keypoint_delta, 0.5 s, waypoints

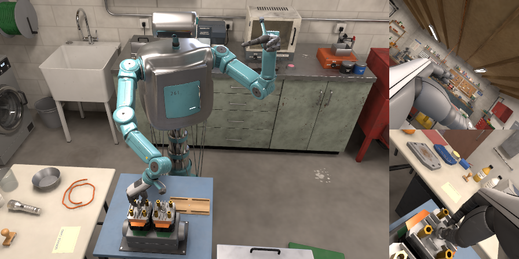R -232 1016 780, -1 100 0, -99 -1 -14, 2, tips 17 34 124, 16 57 126, 7 45 70. L 222 423 1016, -80 -5 -60, -59 27 77, 96, tips 15 12 123, 21 -106 124, 4 -106 125. Base. Camera 2015, 0 62 78, 100 0 0

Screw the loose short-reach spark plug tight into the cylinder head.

R501500501495499501504499502t487502500i511499500m500500499 L500500501500500499501500499 B500500500
